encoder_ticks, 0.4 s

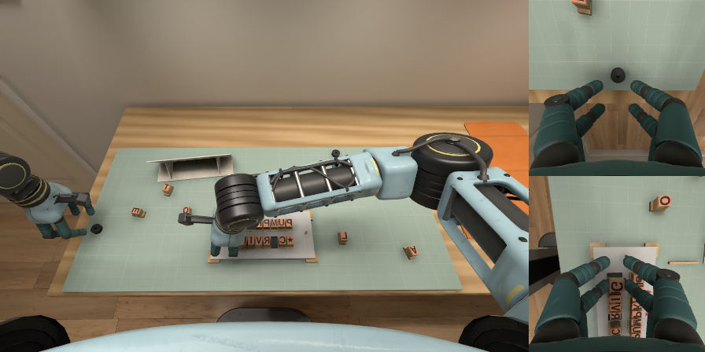R joints 68 12 -98 111 57 -74 102, 311 94 884, 10 24 -96, 99 2 11, 16, tips 19 -16 131, 19 16 131, -19 17 131, -19 -17 131. L joints 45 92 -72 109 82 -63 19, 353 452 864, 0 0 -100, -100 0 0, 34, tips 19 25 131, 19 -26 131, -19 -25 131, -19 25 131. Torso joints 743. Base. Head 0 57. Camera 123 2 1430, 54 0 -84, 0 -100 0
2826,2180,933,3312,2694,1207,3204,16,19,-16,131,19,16,131,-19,17,131,-19,-17,131,2556,3100,1224,3291,2977,1329,2268,34,19,25,131,19,-26,131,-19,-25,131,-19,25,131,743,0,0,2048,2048,2700

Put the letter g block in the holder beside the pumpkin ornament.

2803,2181,912,3294,2666,1230,3199,16,19,-16,132,19,16,131,-19,7,127,-19,-7,127,2556,3100,1224,3291,2977,1329,2268,34,19,25,131,19,-25,131,-19,-25,131,-19,25,131,743,0,0,2048,2048,2700
